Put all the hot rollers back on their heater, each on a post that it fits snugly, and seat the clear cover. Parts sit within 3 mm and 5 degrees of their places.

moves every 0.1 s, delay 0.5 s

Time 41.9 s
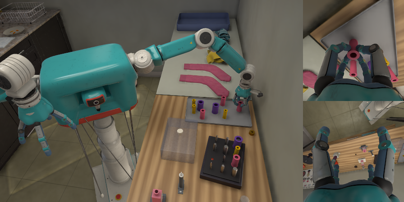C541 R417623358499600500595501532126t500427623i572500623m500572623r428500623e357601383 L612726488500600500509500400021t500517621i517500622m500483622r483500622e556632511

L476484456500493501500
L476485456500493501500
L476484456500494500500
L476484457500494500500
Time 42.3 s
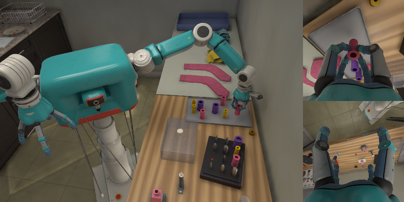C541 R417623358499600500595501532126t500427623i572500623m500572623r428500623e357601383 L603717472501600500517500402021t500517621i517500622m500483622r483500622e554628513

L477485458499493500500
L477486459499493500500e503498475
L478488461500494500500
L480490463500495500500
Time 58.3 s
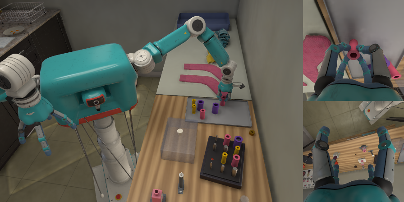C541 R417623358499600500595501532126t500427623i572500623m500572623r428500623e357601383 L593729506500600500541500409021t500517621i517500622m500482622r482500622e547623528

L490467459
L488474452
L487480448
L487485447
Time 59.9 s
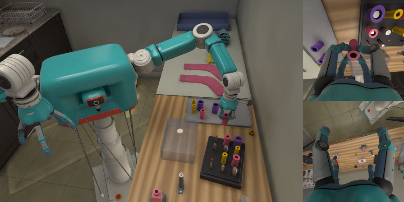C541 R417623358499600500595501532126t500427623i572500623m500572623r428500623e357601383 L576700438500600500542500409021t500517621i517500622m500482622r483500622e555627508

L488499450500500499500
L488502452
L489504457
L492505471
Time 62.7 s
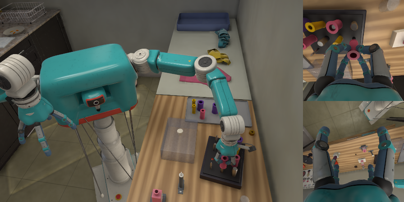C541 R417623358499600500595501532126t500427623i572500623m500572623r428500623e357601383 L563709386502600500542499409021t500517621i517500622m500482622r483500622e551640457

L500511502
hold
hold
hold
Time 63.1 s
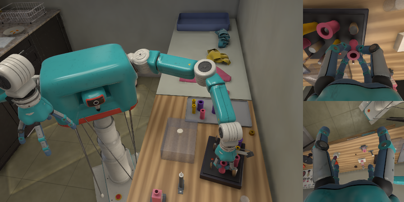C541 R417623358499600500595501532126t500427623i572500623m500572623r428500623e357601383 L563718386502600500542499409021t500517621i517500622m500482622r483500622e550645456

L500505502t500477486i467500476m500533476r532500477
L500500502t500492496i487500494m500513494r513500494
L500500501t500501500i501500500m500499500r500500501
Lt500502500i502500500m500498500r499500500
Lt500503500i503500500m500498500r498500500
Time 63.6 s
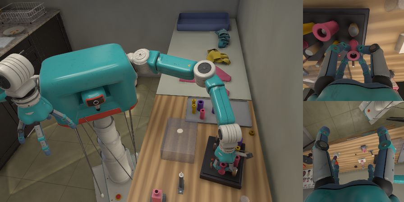C541 R416623359499600500595501532126t500427623i572500623m500572623r428500623e357601383 L563720386502600499542499409021t500517621i517500622m500482621r483500621e550646455

L500499502t500503500i503500500m500497500r497500500
L500492502t500508500i508500500m500492500r492500500
L500482502t500508501m500492501r491500501
L501469507t500505501i506500501m500494501r493500501
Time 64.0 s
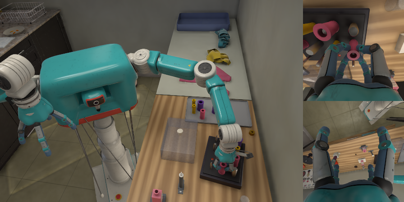C541 R417623358499600500595501532126t500427623i572500623m500572623r428500623e357601383 L563719386502600500542499409024t500519622i519500622m500481622r481500622e550646456

L502461514t500505501i506500501m500494501r494500501
L503468528e510476530
L505481541r497500500
L506494549t500502500
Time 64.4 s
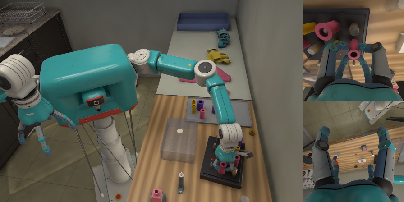C541 R417623358499600500595501532126t500427623i572500623m500572623r428500623e357601383 L563718386502600500542499409035t500524622i524500622m500476622r476500622e551645456

L507504552
L507508553
L507508554500500501500
L507508554
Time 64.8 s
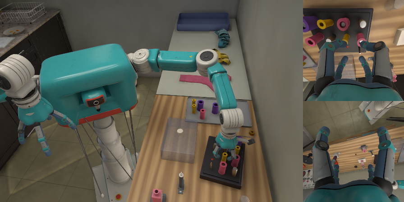C541 R417623358499600500595501532126t500427623i572500623m500572623r428500623e357601383 L564705395502600500542499409047t500530623i530500623m500470623r470500623e553637464

L507508553
L507508553
L507507553
L507508553
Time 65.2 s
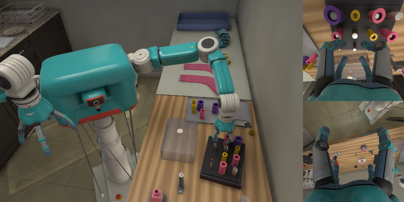C541 R417623358499600500595501532126t500427623i572500623m500572623r428500623e357601383 L567707417502600500542499409049t500532623i531500623m500469623r469500623e558633484

L507508553501500501500
L507508552
L507508552
L507508553
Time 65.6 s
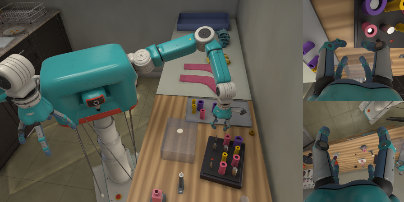C541 R417623358499600500595501532126t500427623i572500623m500572623r428500623e357601383 L571711440501600500542499409049t500532623i531500623m500469623r469500623e557629504

L506508553e484491525
L506509549e486494521
L506509543
L505509530500500501500
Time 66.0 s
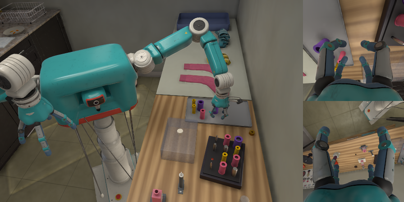C541 R417623358499600500595501532126t500427623i572500623m500572623r428500623e357601383 L574715462501600500542500409049t500532623i531500623m500469623r469500623e551624519

L502508517
L500506507500500500500
L500503503
hold
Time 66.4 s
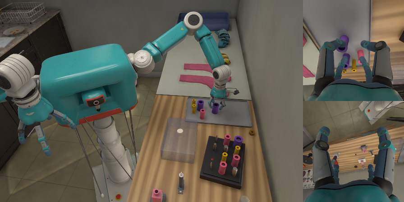C541 R417623358499600500595501532126t500427623i572500623m500572623r428500623e357601383 L577719484501600500542500409049t500532623i531500623m500469623r469500623e545620529

hold
hold
hold
hold
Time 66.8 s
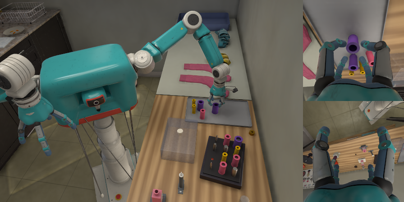C541 R417623358499600500595501532126t500427623i572500623m500572623r428500623e357601383 L578722491500600500542500409049t500532623i531500623m500469623r469500623e543619531

L500499500
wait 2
L500506501
L500512501t500497500i496500500m500504500r504500500
L501514501t500489500i489500500m500512500r512500500
L500513501i489500500m500511500
L499508501t500497499i494500498m500506498r506500498
Lt500487493i478500489m500521489r521500489
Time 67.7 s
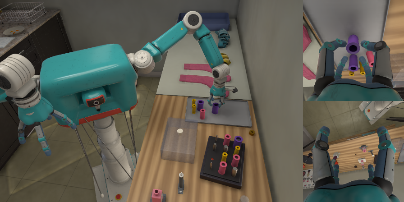C541 R417623358499600500595501532126t500427623i572500623m500572623r428500623e357601383 L578723491500600500542500409049t500532623i531500623m500469623r469500623e543619531

Lt500475485i464500475m500536475r535500476
L500498500t500469479i458500465m500542466r542500466
L500490500t500470480i459500466m500540467r541500467
L500481499i459500467m500540468r540500468
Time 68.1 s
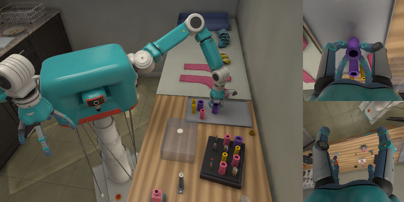C541 R417623358499600500595501532126t500427623i572500623m500572623r428500623e357601383 L578729491500600500542500409034t500524623i524500624m500476624r476500623e546621527

L500468492t500471481
L499459482
L498459470
L498465460e505504496
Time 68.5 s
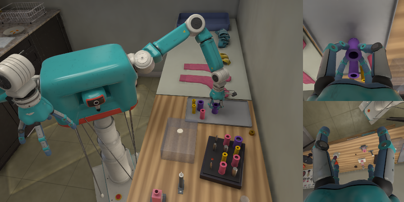C541 R417623358499600500595501532126t500427623i572500623m500572623r428500623e357601383 L578729491500600500542500409029t500522621i522500622m500479622r478500622e546621527

L499473452
L499479448
L498485447
L498488446
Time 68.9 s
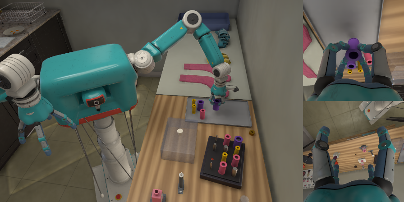C541 R417623358499600500595501532126t500427623i572500623m500572623r428500623e357601383 L578717487500600500542500409029t500522621i521500622m500479622r479500622e542618531

L498491445
L499493445
L499494445
L498494445
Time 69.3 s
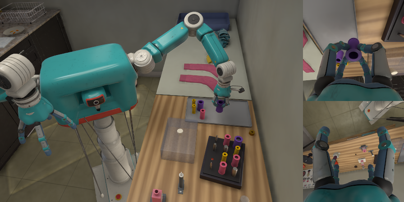C541 R417623358499600500595501532126t500427623i572500623m500572623r428500623e357601383 L577705467500600500542500409029t500522621i521500622m500479622r479500622e547620526

L498495446e507512452
L498496447e503510450
L498496446
L498497447
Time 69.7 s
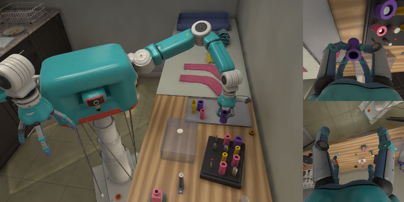C541 R417623358499600500595501532126t500427623i572500623m500572623r428500623e357601383 L577701444500600500542500409029t500522621i521500622m500479622r479500622e555626510

L498498448
L498499450
L498500452
L498503456
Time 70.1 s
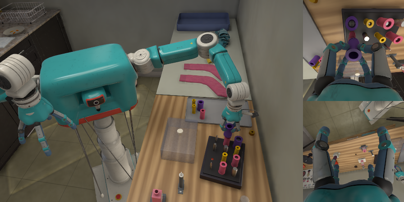C541 R417623358499600500595501532126t500427623i572500623m500572623r428500623e357601383 L576700420500600500542500409029t500522621i521500622m500479622r479500622e558632489

L499506470
L500506485
L501505495
L500502498
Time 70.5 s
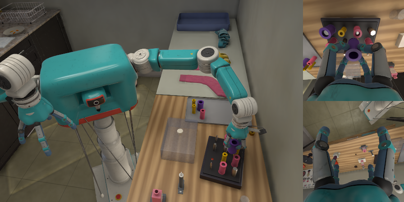C541 R417623358499600500595501532126t500427623i572500623m500572623r428500623e357601383 L575699397500600500542501409029t500522621i521500622m500479622r479500622e554637466

L500500499
L500499500
hold
hold
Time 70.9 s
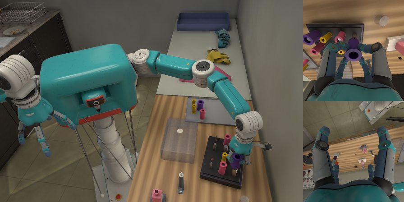C541 R417623358499600500595501532126t500427623i572500623m500572623r428500623e357601383 L574702383500600501542501409029t500522621i521500622m500479622r479500622e547642450

hold
hold
L501504500499500499500
L501509501499500498500
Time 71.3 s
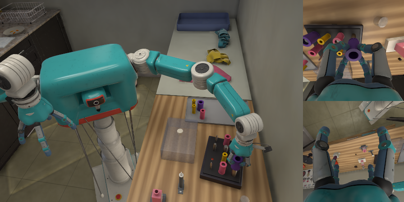C541 R417623358499600500595501532126t500427623i572500623m500572623r428500623e357601383 L574703382500600500542500409029t500522621i521500622m500479622r479500622e546643449

L501511501
L501512501500500499500
L500516501
L500520501
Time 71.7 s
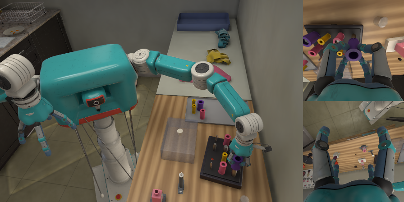C541 R417623358499600500595501532126t500427623i572500623m500572623r428500623e357601383 L574703382500600500542500409029t500522621i521500622m500479622r479500622e546643449

L501526501
L501528501
L501524501
L501518501
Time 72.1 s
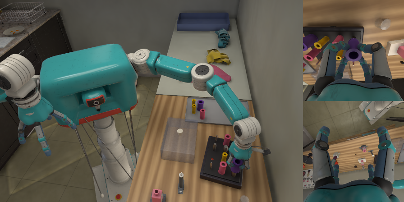C541 R417623358499600500595501532126t500427623i572500623m500572623r428500623e357601383 L574709382502600500542499409029t500522621i521500622m500479621r479500621e546645449

L501510501
hold
hold
hold
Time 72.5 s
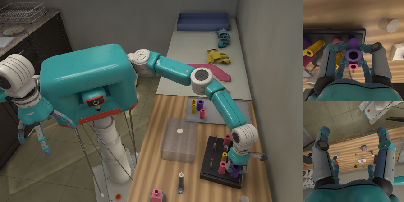C541 R417623358499600500595501532126t500427623i572500623m500572623r428500623e357601383 L574719382502600500542499409029t500522621i521500622m500479621r479500621e546650448

L501505501t500477487i466500478m500533479r533500479
L501501501t500492497i487500495m500513495r513500495
L501500501t500501500i501500500m500500501r500500501
Lt500502500i502500500m500498500r499500500
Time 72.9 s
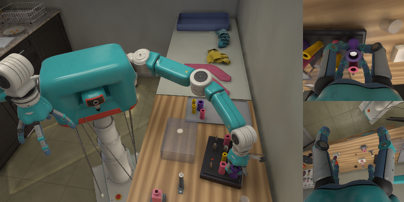C541 R416623359499600500595501532126t500427623i572500623m500572623r428500623e357601383 L574720382502600499542498409029t500521621i521500622m500479621r479500621e545652447

Lt500503500i503500500m500498500r498500500
L501500501t500503500i503500500m500497500r497500500
L500492501t500508501i508500500m500492500r492500500
L499480502t500506501m500490500r491500500
L498467508t500505501i506500501m500493501r493500501
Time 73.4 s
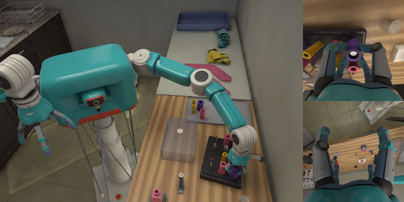C541 R417623358499600500595501532126t500427623i572500623m500572623r428500623e357601383 L574719382502600500542499409031t500523622i522500622m500478622r478500622e545651448

L497461517t500497501i498500501m500502501r502500501
L495469532t500493498i488500497m500513497r512500497
L492483545t500498500i498500500m500502500r502500500
L490497552t500493498i489500497m500511497r511500497e518483554
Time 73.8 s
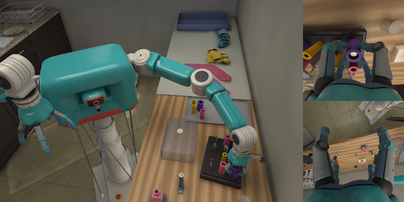C541 R417623358499600500595501532126t500427623i572500623m500572623r428500623e357601383 L575719382502600500542499409039t500527622i526500622m500474622r474500622e546651448

L489506555t500483494i478500490m500522490r522500490e513486553
L489509555t500498500i495500499m500505499r505500499e508487552
L489509555501500502500t500506502i508500503m500492503r493500503
L489509555m500485506r485500506
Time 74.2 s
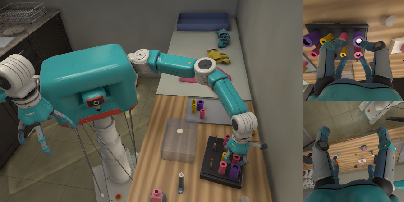C541 R417623358499600500595501532126t500427623i572500623m500572623r428500623e357601383 L573706389502600499542498409043t500528623i528500623m500471623r471500623e552641459

L489509555
L489509555t500502501
L489509555
L490509555
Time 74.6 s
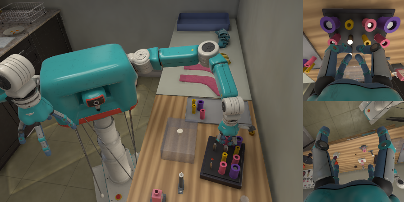C541 R417623358499600500595501532126t500427623i572500623m500572623r428500623e357601383 L570707412503600499542498409015t500516619i512500617m500488617r487500617e558635482

L490509555
L490509555500500501500
L490509555
L491510552
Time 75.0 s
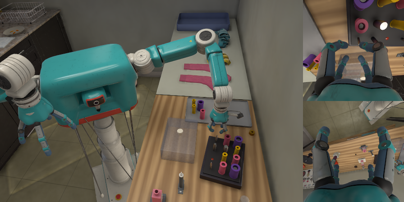C541 R417623358499600500595501532126t500427623i572500623m500572623r428500623e357601383 L565711435501600500542499409040t500527623i526500623m500474623r473500623e557630503

L491510546
L494510532
L497509518e497500506
L499506508
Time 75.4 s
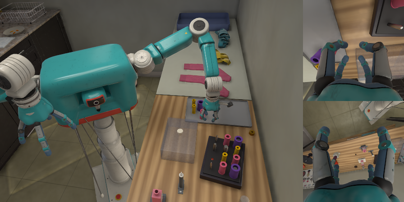C541 R417623358499600500595501532126t500427623i572500623m500572623r428500623e357601383 L561716459501600500542499409041t500527623i527500623m500473623r473500623e550623520

L500503503
hold
L500499501
hold
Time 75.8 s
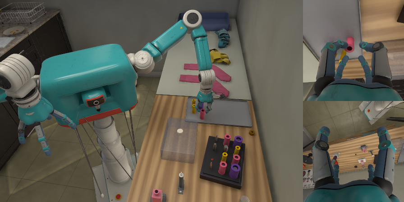C541 R417623358499600500595501532126t500427623i572500623m500572623r428500623e357601383 L558721478500600500542499409041t500527623i527500623m500473623r473500623e543617529

hold
L499505501
L499511501t500496500i496500500m500504500r504500500
L500514501t500488500i488500500m500511500r511500500
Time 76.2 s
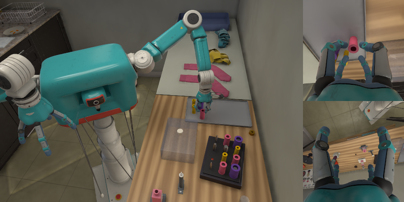C541 R417623358499600500595501532126t500427623i572500623m500572623r428500623e357601383 L557723480500600500542500409041t500527623i527500623m500473623r473500623e543618530

L500512501i489500500m500511500r511500500
L499507500t500491496i488500495m500512495r512500495
Lt500481489i473500483m500528483r527500483
Lt500472479i461500467m500539467r538500468
L500498501t500470478i460500465m500540465r539500466
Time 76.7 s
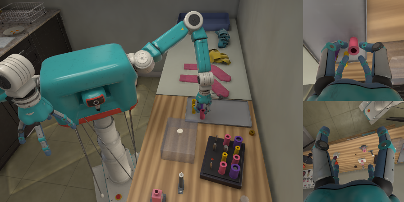C541 R417623358499600500595501532126t500427623i572500623m500572623r428500623e357601383 L557726480500600500542500409038t500526623i526500623m500474623r474500623e544618529

L500491499r539500467
L500483494
L501476480
L502473465
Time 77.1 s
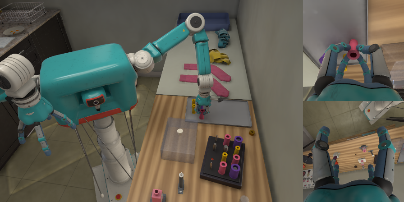C541 R417623358499600500595501532126t500427623i572500623m500572623r428500623e357601383 L557729480500600500542500409022t500517622i518500622m500482622r482500622e546620526

L503474455
L502476450
L502478449
L503478449
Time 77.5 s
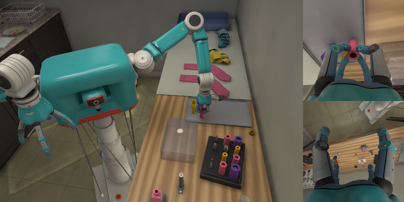C541 R417623358499600500595501532126t500427623i572500623m500572623r428500623e357601383 L557725478500600500542500409021t500517621i517500622m500482622r483500621e545619528

L503478449
L503478449
L503479449
L502480450e508509458
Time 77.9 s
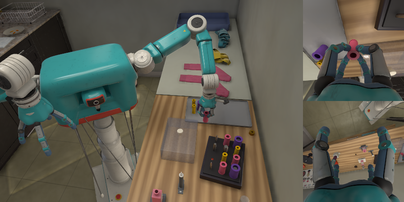C541 R417623358499600500595501532126t500427623i572500623m500572623r428500623e357601383 L558714459500600500542500409021t500517621i517500622m500482622r483500621e549621522

L502485454500500500500e505507458
L502491461e502506463
L501500476
L501506490
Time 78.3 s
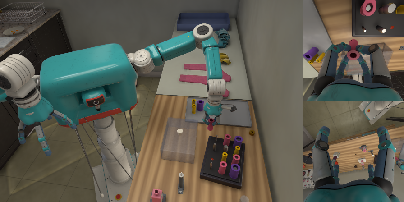C541 R417623358499600500595501532126t500427623i572500623m500572623r428500623e357601383 L559705436500600500542500409021t500517621i517500622m500482622r483500621e555627508

L501506498
L500504500
hold
L499500500
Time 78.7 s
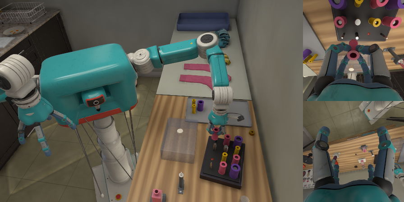C541 R417623358499600500595501532126t500427623i572500623m500572623r428500623e357601383 L560700417500600500542500409021t500517621i517500622m500482622r483500621e558631490

hold
hold
hold
hold
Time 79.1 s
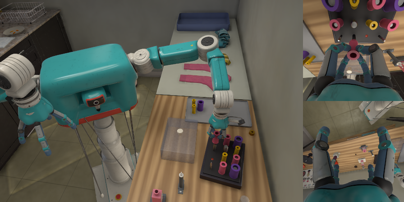C541 R417623358499600500595501532126t500427623i572500623m500572623r428500623e357601383 L560703416500600500542500409021t500517621i517500622m500482622r483500621e558632487

hold
L500498502
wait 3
L500504500
L501510500
L501512500
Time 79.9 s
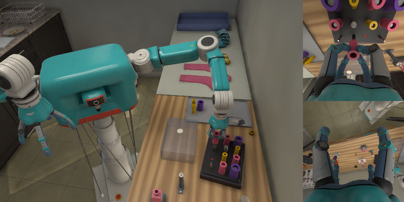C541 R417623358499600500595501532126t500427623i572500623m500572623r428500623e357601383 L560703416500600500542500409021t500517621i517500622m500482622r483500621e558632487

L500512500
L500515501
L500520501
L500526502
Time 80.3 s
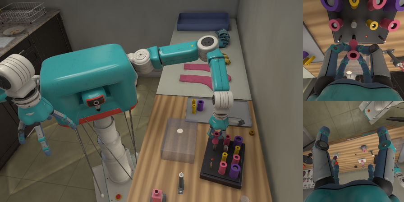C541 R417623358499600500595501532126t500427623i572500623m500572623r428500623e357601383 L560704416500600500542500409021t500517621i517500622m500482622r483500621e558633487

L500528502
L500523502
L500518502
L500510502
